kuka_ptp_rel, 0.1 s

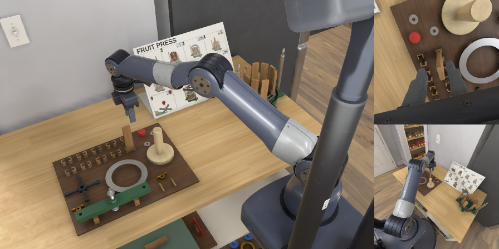R joints -29 68 28 -1 84 -60, 635 320 174, 1 -2 -100, -100 0 -1, 32. Torso joints 546. Base. Camera -342 578 1041, 66 -32 -68, -48 -88 -4

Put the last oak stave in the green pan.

PTP_REL {A1 -0.38, A2 0.58, A3 -0.95, A4 0.31, A5 0.12, A6 0.48}
